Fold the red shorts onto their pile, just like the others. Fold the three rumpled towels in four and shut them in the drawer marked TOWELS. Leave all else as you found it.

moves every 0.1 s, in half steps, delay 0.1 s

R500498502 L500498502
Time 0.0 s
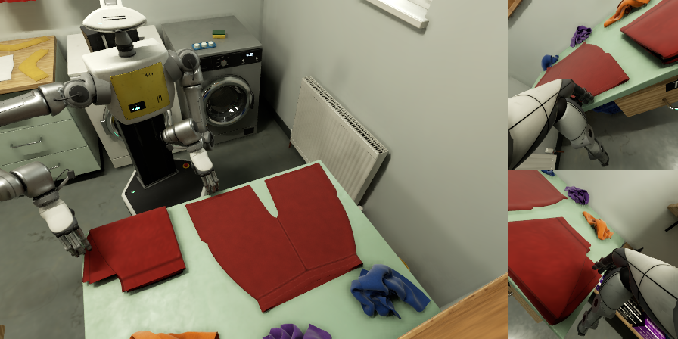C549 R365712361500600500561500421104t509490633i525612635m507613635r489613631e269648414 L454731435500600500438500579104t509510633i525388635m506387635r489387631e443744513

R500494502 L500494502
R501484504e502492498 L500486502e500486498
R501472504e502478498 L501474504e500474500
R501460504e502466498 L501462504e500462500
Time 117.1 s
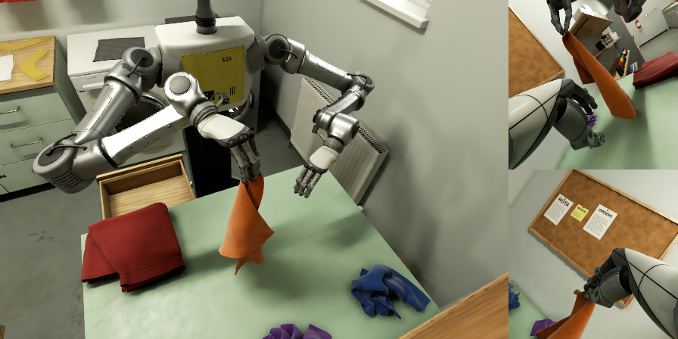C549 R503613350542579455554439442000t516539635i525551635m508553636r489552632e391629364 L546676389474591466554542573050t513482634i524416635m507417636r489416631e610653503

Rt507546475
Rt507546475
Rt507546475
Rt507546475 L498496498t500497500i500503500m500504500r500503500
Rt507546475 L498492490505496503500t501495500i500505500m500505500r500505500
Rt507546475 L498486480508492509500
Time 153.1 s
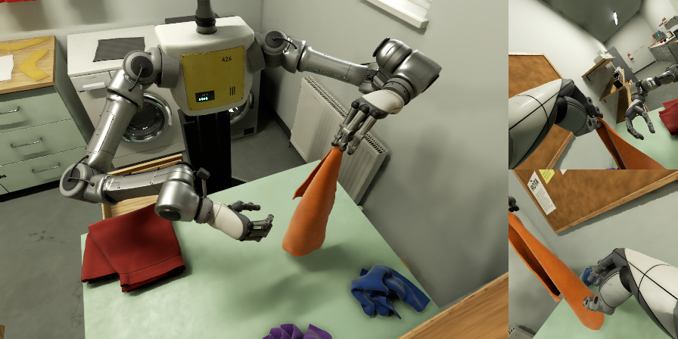C549 R510659352568550553561500421031t515527635i525574635m507574635r489574631e382664379 L551603365456582462561558554000t517458635i527445636m507446636r489449632e609623467

Lt506456475
Lt506456475
Lt506456475
Lt506456475
Lt506456475
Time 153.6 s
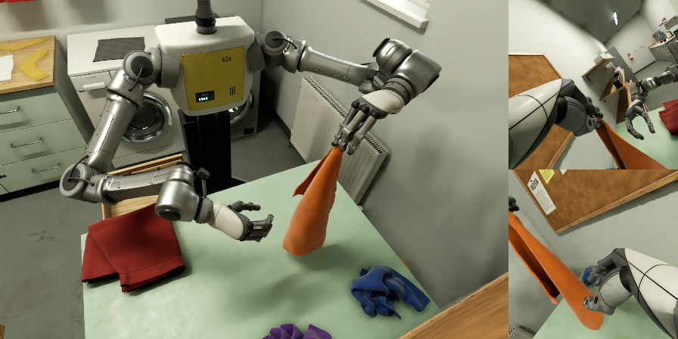C549 R510659352568550553561500421031t515527635i525574635m507574635r489574631e382664379 L551603365456582462561558554000t517458635i527445636m507446636r489449632e609623467

Lt506456475
Lt506456475
Lt506456475
Lt506456475
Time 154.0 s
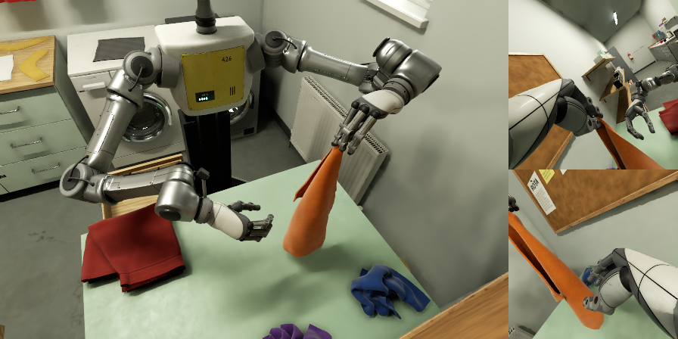C549 R510659352568550553561500421031t515527635i525574635m507574635r489574631e382664379 L551603365456582462561558554000t517458635i527445636m507446636r489449632e609623467

Lt506456475
Lt506456475
Lt506456475
Lt506456475
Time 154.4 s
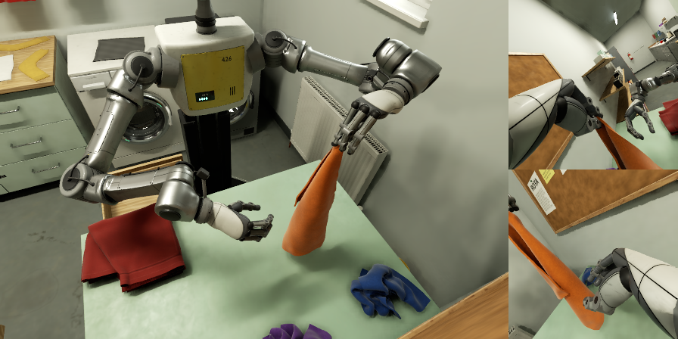C549 R510659352568550553561500421031t515527635i525574635m507574635r489574631e382664379 L551603365456582462561558554000t517458635i527445636m507446636r489449632e609623467

Lt506456475
Lt506456475
Lt506456475
Lt506456475
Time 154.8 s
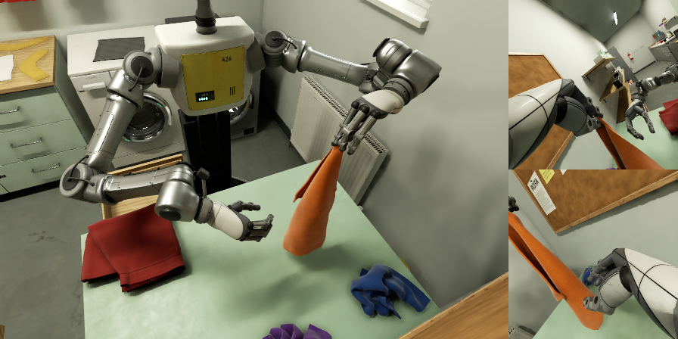C549 R510659352568550553561500421031t515527635i525574635m507574635r489574631e382664379 L551603365456582462561558554000t517458635i527445636m507446636r489449632e609623467

Lt506456475
Lt506456475
Lt506456475
Lt506456475
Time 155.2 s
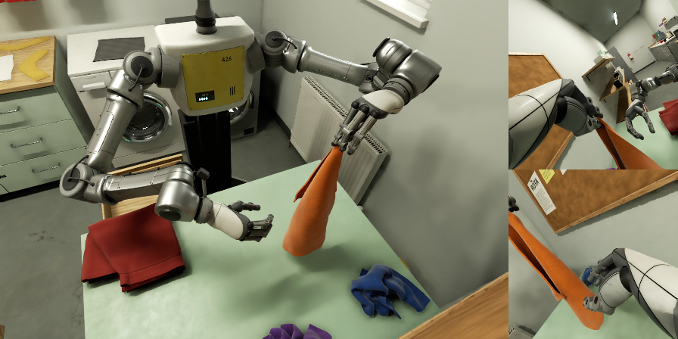C549 R510659352568550553561500421031t515527635i525574635m507574635r489574631e382664379 L551603365456582462561558554000t517458635i527445636m507446636r489449632e609623467

Lt506456475
Lt506456475
Lt506456475
Lt506456475
Lt506456475
Lt506456475
Lt506456475
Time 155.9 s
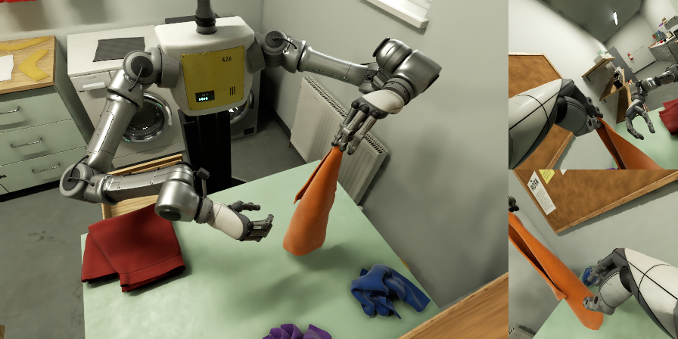C549 R510659352568550553561500421031t515527635i525574635m507574635r489574631e382664379 L551603365456582462561558554000t517458635i527445636m507447636r489449632e609623467

L498500502t506456475
L498504502t506456475
L498510502t506456475
L498514502t506456475
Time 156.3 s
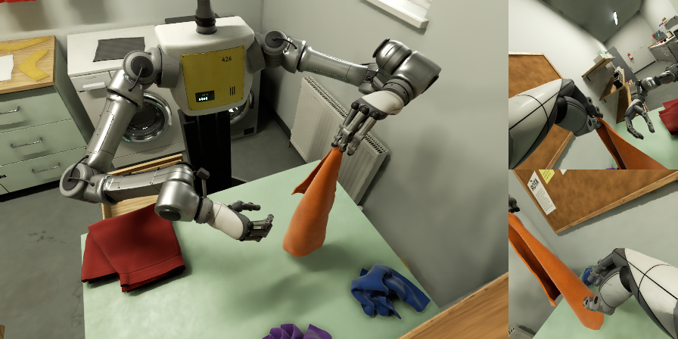C549 R510659352568550553561500421031t515527635i525574635m507574635r489574631e382664379 L552604365456582462561558554000t517458635i527445636m507447636r489449632e609624467

L498516502t506456475
L498518502t506456475
L498520502t506456475e500506502
L498518502t506456475
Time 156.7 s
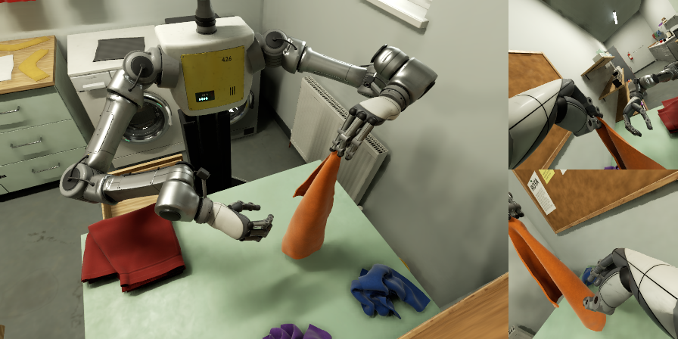C549 R510659352568550553561500421031t515527635i525574635m507574635r489574631e382664379 L551608364456582462561558554000t517458635i527445636m507446636r489449632e609626468

L498512502t506456475
L496510503t506456475
Lt506456475
Lt506456475
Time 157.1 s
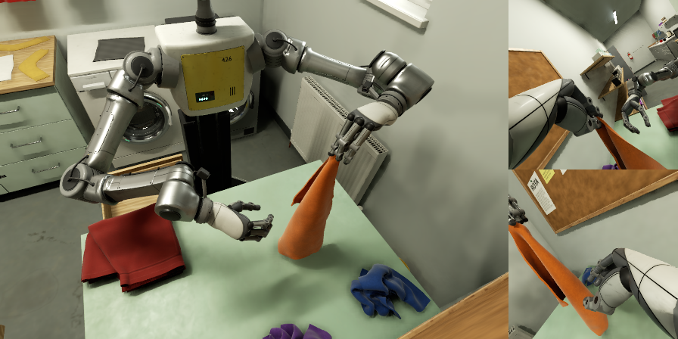C549 R510658352568550553561500421031t515527635i525574635m507574635r489574631e382664379 L551611364456582462561558554000t517458635i527445636m507446636r489449632e610627469

L498498502t506456475
Lt506456475
Lt506456475
Lt506456475
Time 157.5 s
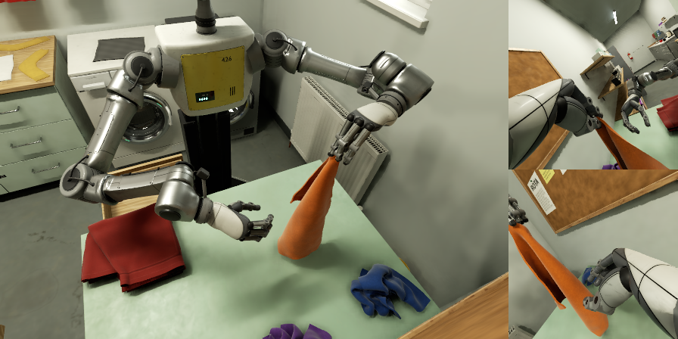C549 R510659352568550553561500421031t515527635i525574635m507574635r489574631e382664379 L551611364456582462561558554000t517458635i527445636m507446636r489449632e610627469

Lt506456475
Lt506456475
Lt506456475
Lt506456475
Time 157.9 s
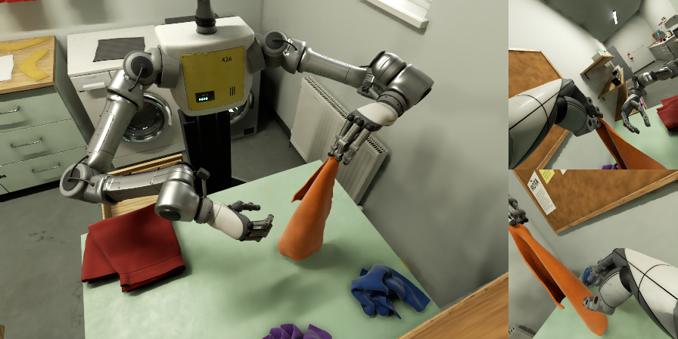C549 R510659352568550553561500421031t515527635i525574635m507574635r489574631e382664379 L552611364456582462561558554000t517458635i527445636m507446636r489449632e610627469

Lt506456475
Lt506456475
Lt506456475
Lt506456475
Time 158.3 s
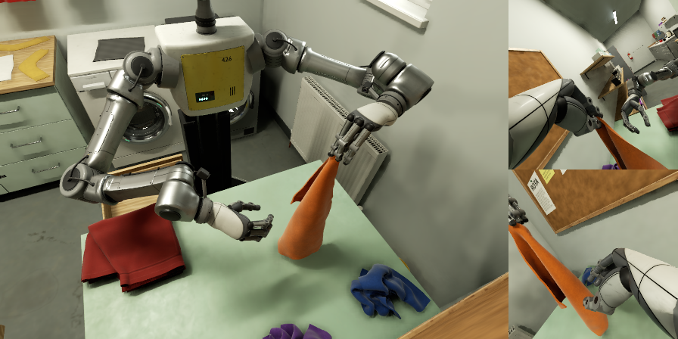C549 R510659352568550553561500421031t515527635i525574635m507574635r489574631e382664379 L552611364456582462561558554000t517458635i527445636m507446636r489449632e610627469

Lt506456475
Lt506456475
Lt506456475
Lt506456475
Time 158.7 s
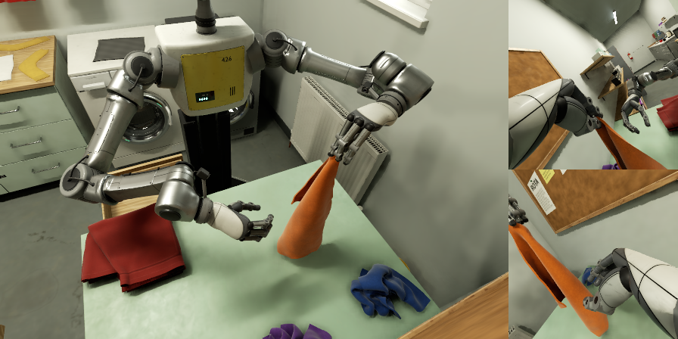C549 R510659352568550553561500421031t515527635i525574635m507574635r489574631e382664379 L552611364456582462561558554000t517458635i527445636m507446636r489449632e610627469

Lt506456475
Lt506456475
Lt506456475
Lt506456475
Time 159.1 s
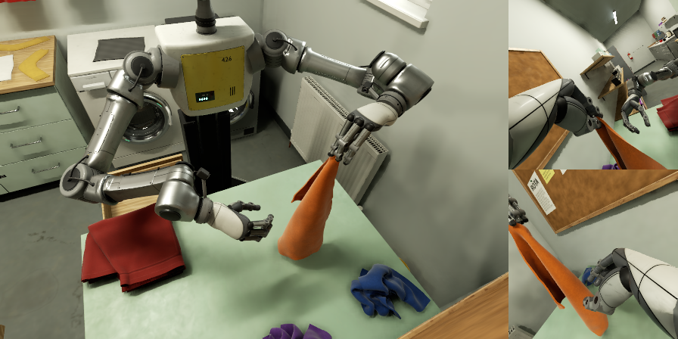C549 R510659352568550553561500421031t515527635i525574635m507574635r489574631e382664379 L552611364456582462561558554000t517458635i527445636m507446636r489449632e610627469

Lt506456475
Lt506456475
Lt506456475
Lt506456475
